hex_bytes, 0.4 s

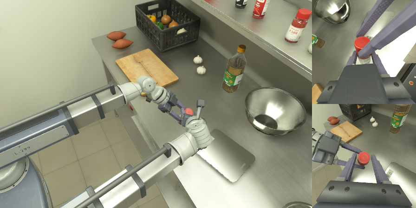R 121 717 587, -1 55 84, 96 25 -15, 46. L 109 764 603, 67 74 -7, -33 20 -92, 41. Camera 907, -1 75 66, 100 2 0

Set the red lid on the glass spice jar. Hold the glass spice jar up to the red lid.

8147FB8028A97E370260180D80980772984D83D8C1
